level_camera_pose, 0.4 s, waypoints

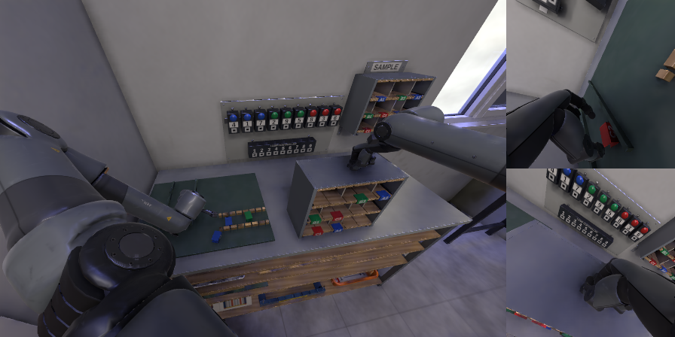R 357 364 451, -3 99 -16, -5 16 99, 0, tips 37 65 100, 25 45 63, 6 40 65, -13 37 59. L -283 576 460, -49 87 3, 12 10 -99, 29, tips 17 -15 124, 26 -77 125, 6 -44 74, -13 -40 67. Base. Head 37 38. Camera 644, 0 61 79, 100 0 0
R589591363497599484495516599000t500500500i500500500m500500500r500500500 L429644365451587503512510401029t500500500i500500500m500500500r500500500 B500500500 E500500

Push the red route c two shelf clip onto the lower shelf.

R590598362499598479494521598000t500485515i500500499r500500501 L428644366452588501515510402029t499500500r500500499
